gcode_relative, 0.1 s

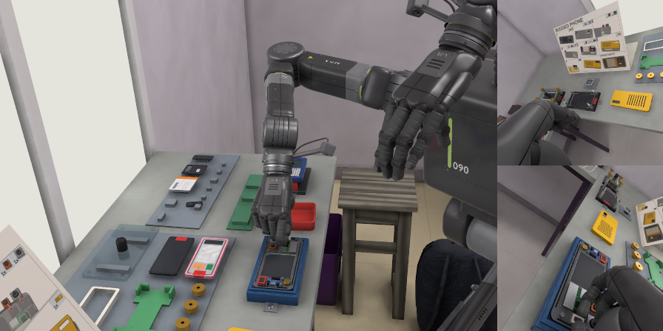R 394 -219 28, -4 5 -100, 76 65 0, 1, tips 18 34 106, 19 55 108, 6 45 63, -10 43 56, -22 42 51. L 397 96 343, 0 0 -100, -100 0 0, 96, tips 15 12 123, 21 -106 124, 4 -106 125, -13 -107 122, -28 -104 102. Base. Camera 915 527 660, -46 -77 -45, -84 54 -7

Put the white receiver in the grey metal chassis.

T1 G91 G1 X0.0 Y0.0 Z0.0 A0.0 B0.0 C0.0 S4.9
T1 M100 (thumb) 0.0 -1.4 -0.2
T1 M100 (index) -0.1 2.8 0.0
